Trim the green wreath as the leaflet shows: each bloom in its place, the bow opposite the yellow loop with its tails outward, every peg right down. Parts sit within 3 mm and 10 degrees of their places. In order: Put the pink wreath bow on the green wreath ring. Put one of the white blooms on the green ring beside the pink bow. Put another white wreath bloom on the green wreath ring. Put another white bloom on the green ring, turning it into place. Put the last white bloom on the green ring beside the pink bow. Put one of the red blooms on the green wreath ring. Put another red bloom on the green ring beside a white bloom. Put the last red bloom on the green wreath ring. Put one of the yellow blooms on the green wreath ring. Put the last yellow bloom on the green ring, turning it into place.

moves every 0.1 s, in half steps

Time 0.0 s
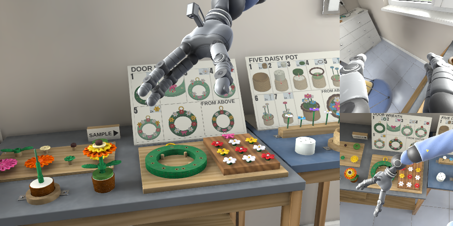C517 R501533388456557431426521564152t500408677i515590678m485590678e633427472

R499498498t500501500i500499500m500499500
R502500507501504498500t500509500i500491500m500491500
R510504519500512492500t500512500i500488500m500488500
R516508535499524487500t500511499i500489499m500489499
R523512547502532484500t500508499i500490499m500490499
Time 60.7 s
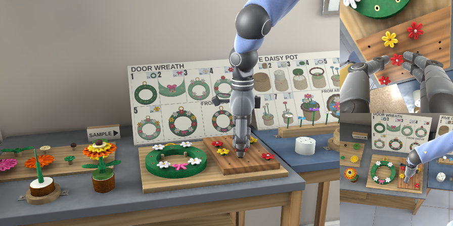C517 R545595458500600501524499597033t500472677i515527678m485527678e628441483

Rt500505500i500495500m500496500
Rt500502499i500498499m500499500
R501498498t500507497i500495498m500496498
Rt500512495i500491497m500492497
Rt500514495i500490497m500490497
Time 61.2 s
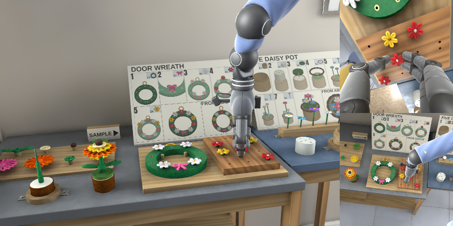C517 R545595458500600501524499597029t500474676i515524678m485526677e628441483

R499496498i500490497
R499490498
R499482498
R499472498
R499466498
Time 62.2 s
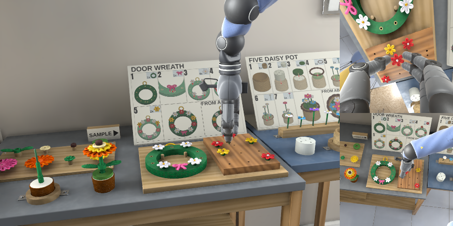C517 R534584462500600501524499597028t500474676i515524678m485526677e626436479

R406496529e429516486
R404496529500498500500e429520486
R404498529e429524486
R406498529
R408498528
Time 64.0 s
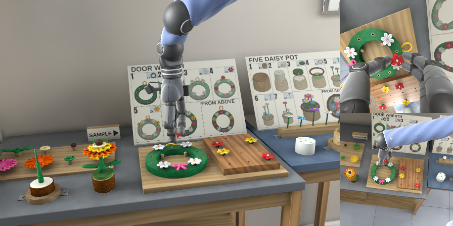C517 R496588474500600501522499597028t500474676i515524678m485526677e595448471

R488504499500498500500
R488504499500496500500
R490502499
R492502500
R496506499
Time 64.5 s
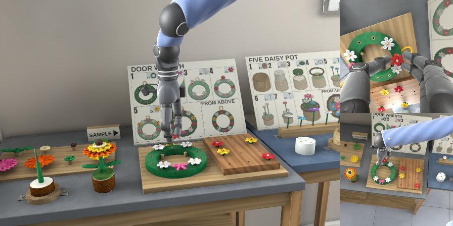C517 R493589474500600500520500598028t500474676i515524678m485526677e592449471

R499508498
R501506498
R501504498
R501504498
R501506498
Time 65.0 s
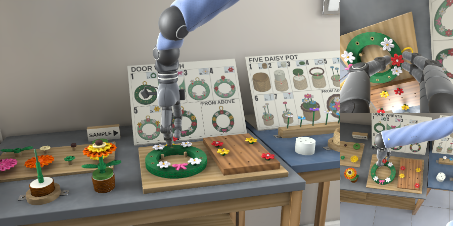C517 R493591474500600500520500598028t500474676i515524678m485526677e592450471

R501508498
R501510498
R499510498
R499510498500498500500t500512496i500489496m500490497
R501508498
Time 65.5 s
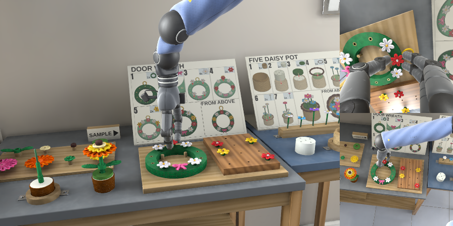C517 R493594474500600500520500598028t500474676i515524678m485525677e591452472

R501508498
hold
hold
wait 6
R499498498t500506499i500495499m500495499
Rt500501500i500499500m500499500
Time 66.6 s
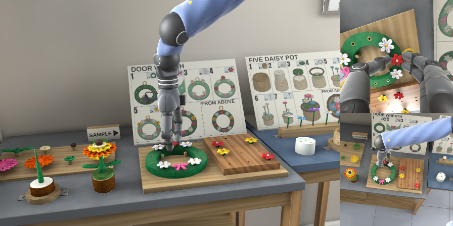C517 R493595474500600500520500598028t500474676i515524677m485525677e591453472

Rt500499500i500501500m500502500
Rt500498500i500503500m500503500
hold
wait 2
Rt500499500i500502500
R501490498t500498500
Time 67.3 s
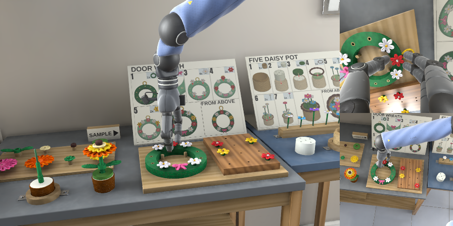C517 R493596474500600500519500598034t500471676i515528678m485528678e591453472

R501474498m500501500
R513464497500506500500
R537462493500514500500t500499500
R564470492501520498500
R585482491501524498500
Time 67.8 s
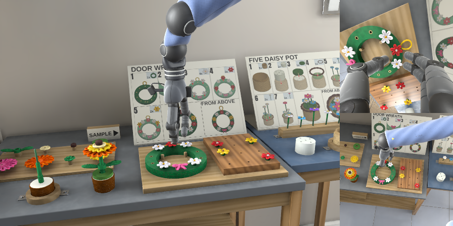C517 R500588473500600501528499596037t500469677i515529678m485529678e599447474

R598494490500526500500
R600498489500528500500
R592500489501526498500
R575500491501522498500
R554506491499516498500e537500516
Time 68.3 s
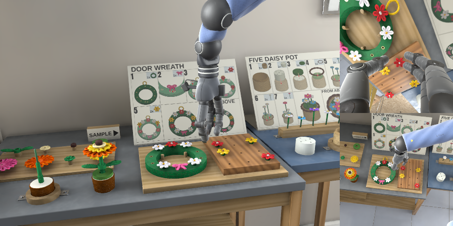C517 R524588472500600501549499587038t500469677i515529678m485529678e619445482

R533512494499508498500
R513512497499504498500
R502508499
hold
hold
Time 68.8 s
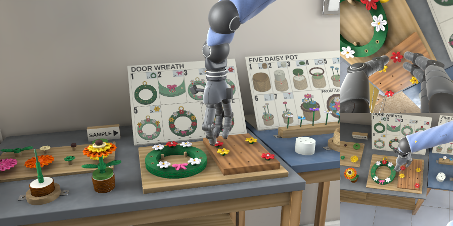C517 R529590471501600500553499585038t500469677i515529678m485529678e621445484

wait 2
R499500496
R499504496502498501500
R499508498
R499510498
R499510498
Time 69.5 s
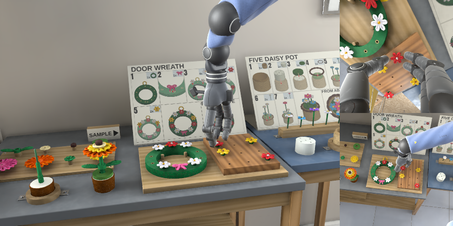C517 R529592471501600501552499585038t500469677i515529678m485529678e621446484

R501510498
R501508498
R499506498
R499506498
R499506498
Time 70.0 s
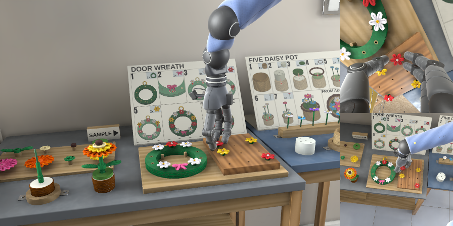C517 R529595471501600501552499585038t500469677i515529678m485529678e620448485

R501504498
R501498498
hold
hold
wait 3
Rt500504500i500496500m500497500
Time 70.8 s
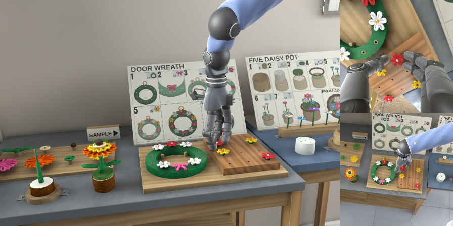C517 R529595471501600501552499585038t500469676i515529678m485529678e620448485

R498498499m500496500
Rt500505500i500496500
Rt500505500i500496500m500496500
Rt500501500i500501500m500501500
R501498498t500505498i500497499m500497499
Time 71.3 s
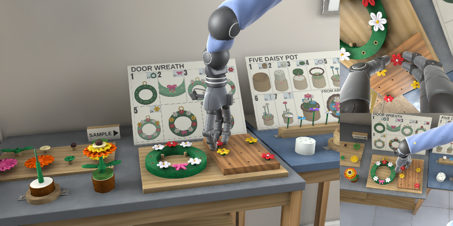C517 R529595471501600501552499585031t500473677i515526678m485526678e620448485

Rt500510497i500493498m500493498
Rt500513495i500489497m500489497
R499496498t500512496
R499488498t500513496i500489497
R499480498m500490497
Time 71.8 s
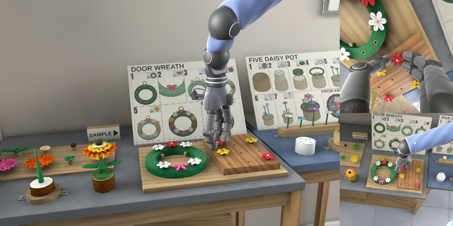C517 R529594471501600501552499585028t500475676i515525678m485525678e620448485

R499472498t500512496
R497466495
R490462491
R477464486
R453472475500500500500
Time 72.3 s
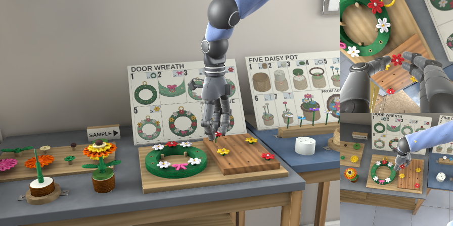C517 R527586470500600501552499585028t500475676i515525678m485525677e621443482

R433484464
R417492455e425508472
R408496449e416512466
R404496448e414516465
R406498449e418520464
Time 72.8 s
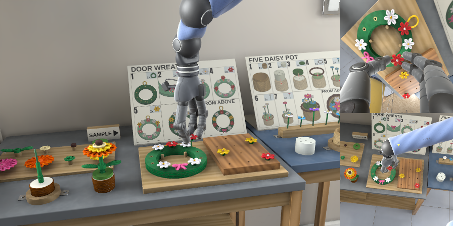C517 R505584459501600501552499585028t500475676i515525678m485525677e602445474

R409498452e421520463
R411500452e423524461
R420502456e432522466
R435506464499498502500e444522471
R460512477
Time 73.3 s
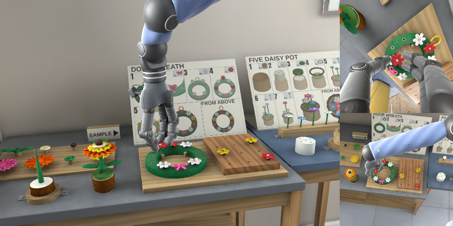C517 R484585447501600501552499585028t500475676i515525678m485525677e583450464

R481516487
R495512495
R501504498
hold
hold
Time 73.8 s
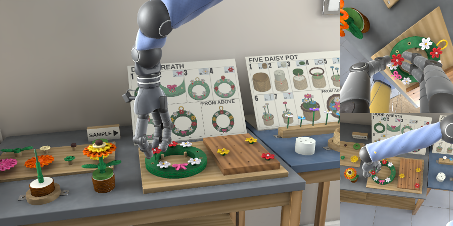C517 R481588446500600500552499586028t500475676i515525678m485525677e580452463

hold
R498498499
R496500501500502500500
R495504503500504500500
R495504503
R493502502502504501500
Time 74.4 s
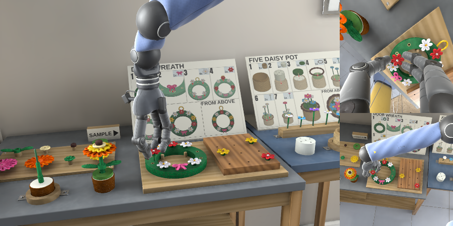C517 R480589447500600500553500585028t500475676i515525678m485525677e579453463

R493502502
R495504503500502500500
R498506501
R498506499
R501506498
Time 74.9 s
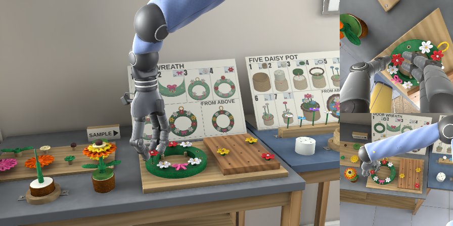C517 R479590448500600500555500584028t500475676i515525678m485525677e578455463

R501504496
R501504496
R501506498
R501508498
R501510498
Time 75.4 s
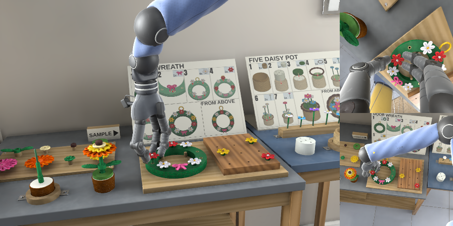C517 R479592447500600500555499584028t500475676i515525678m485525677e577456463

R501510498
R501510498
R501510498
R501508498
hold
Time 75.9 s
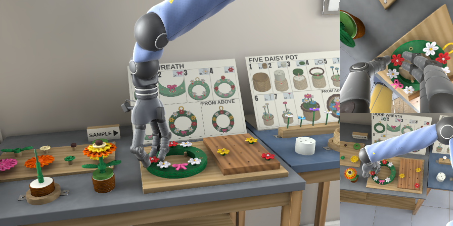C517 R479595447500600500555500584028t500475676i515525678m485525677e577458464

R501498498
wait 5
Rt500509497i500492497m500492498
Rt500503499i500497499m500497499
Rt500499500i500501500m500501500
Rt500498500i500502500m500502500
Rt500497500i500503500m500503500
hold
hold
Ri500502500
R502496501
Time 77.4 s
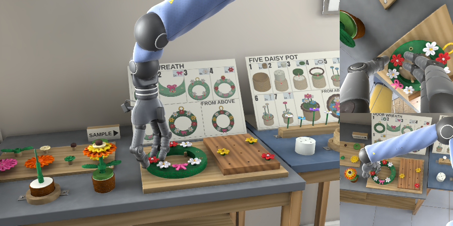C517 R479595447500600500555499584036t500471676i515528678m485529678e577458464

R502482499
R507468498500502500500t500499500
R526462496500510500500
R552466497500518500500
R579476498500524500500
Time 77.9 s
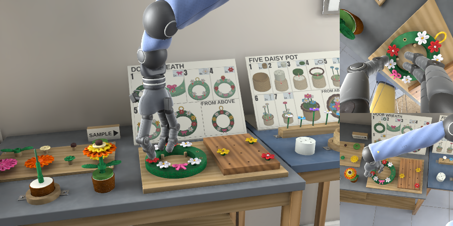C517 R486588447500600501562499579037t500470676i515529678m485529678e583453466

R598488499500528500500
R604496496500530500500
R604498496501530498500
R604498496499530498500e576494543
R605498494499528498500
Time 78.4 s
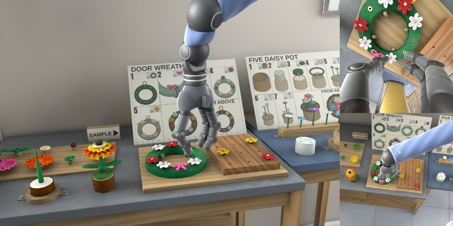C517 R514588447500600501581500559037t500470676i515529678m485529678e604450479

R605498494499528498500
R602500496499530498500
R604500496501530498500
R602500496501528498500e580498527
R600498495499528498500e581496521
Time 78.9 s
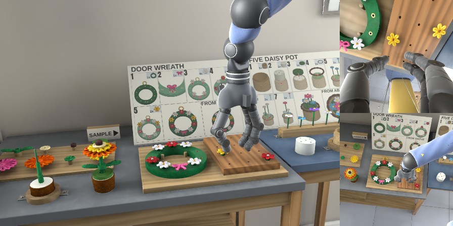C517 R541588446500600501593500536037t500470676i515529678m485529678e626449488

R599498495499528498500
R586500496499524498500
R569504495501520498500
R544510497501514498500
R524514496501508498500
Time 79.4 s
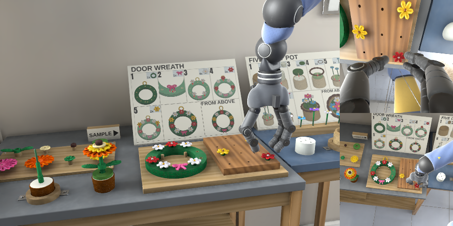C517 R560589446500600501598500518037t500470676i515529678m485529678e642450493

R509510498
hold
R499498498
hold
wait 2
R501500498
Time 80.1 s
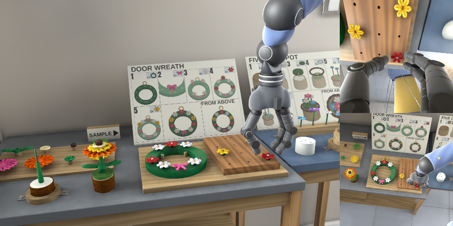C517 R561590446500600501598499517037t500470676i515529678m485529678e643451493

R501506498498500499500
R499510496
R499510498e493506502
R499508498
R499508498
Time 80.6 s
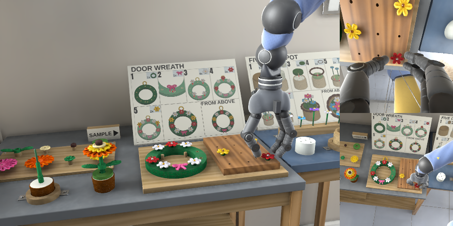C517 R561593446501600500598499518037t500470676i515529678m485529678e641452494

R501510496
R501508498
R501506498
R499506498
hold
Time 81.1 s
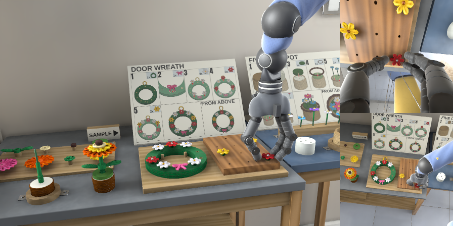C517 R561595446501600500598500518037t500470676i515529678m485529678e641454495

R501498498
R501498498t500499501
Rt500499501
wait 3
Rt500502500i500498500m500499500
Rt500505500i500496500m500496500
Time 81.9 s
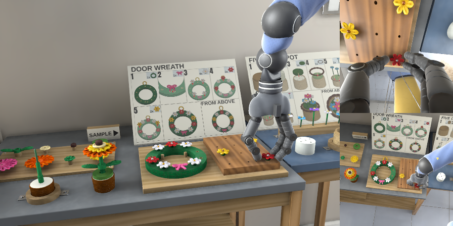C517 R561595446500600500598500517036t500470677i515529678m485528678e641454495

R499498498
Rt500505500i500496501m500496501
Rt500500499i500496500m500501500
Rt500505498i500498499m500497499
Rt500510497i500495498m500493498
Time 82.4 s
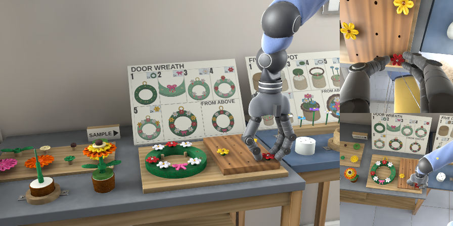C517 R561595446501600500598500518031t500473676i515526678m485527678e641454495

Rt500512497i500493498m500492498
Rt500510497i500493498
R499492496m500492498
R499482498
R499472498i500492498m500491498
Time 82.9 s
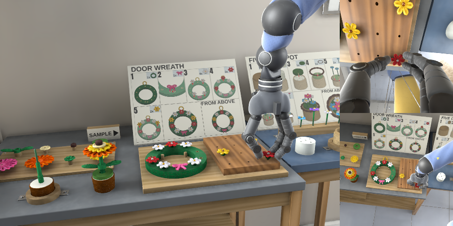C517 R561593446501600500598499518029t500475676i515526678m485527678e641453494

R499466498t500510497
R490462499
R475462500m500491497
R448472503501500498500
R422482506t500511496i500491497m500490497e441492482
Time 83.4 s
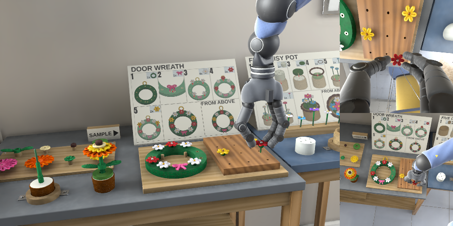C517 R553585446501600500598499518029t500475676i515526678m485526678e640449491

R399490507e422498482
R393496507t500512496m500490497e416506482
R390498509t500513496i500490497m500489497
R390498509
R401500507
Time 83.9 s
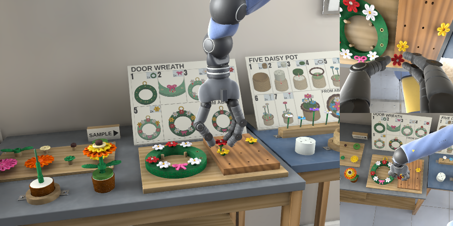C517 R525584449502600499598498518029t500475676i515525678m485526678e618450486

R416504505
R444510502503498503500
R469518500
R488514499
R496506499
